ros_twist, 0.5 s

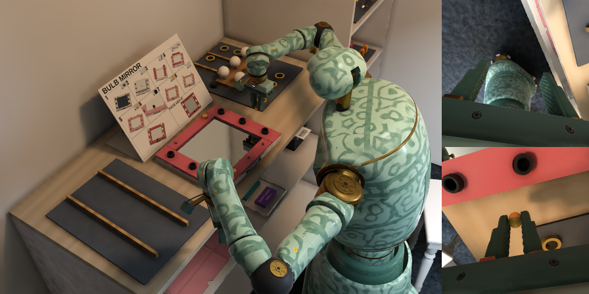R 451 -309 862, 0 0 -100, 92 -40 0, 16. L 425 314 929, 1 0 -100, 49 -87 1, 72. Base. Camera 141 1133 2029, 22 -70 -68, -96 -26 -5

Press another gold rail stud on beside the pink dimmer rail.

right_twist: {linear: {x: -0.041, y: 0.139, z: 0.026}, angular: {x: -0.01, y: 0.01, z: 0.00}}
right_gripper: {position: 0.000}
left_twist: {linear: {x: 0.000, y: 0.000, z: 0.000}, angular: {x: 0.00, y: 0.00, z: 0.00}}
left_gripper: {position: 0.072}
cmd_vel: {linear: {x: 0.000, y: 0.000}, angular: {z: 0.000}}
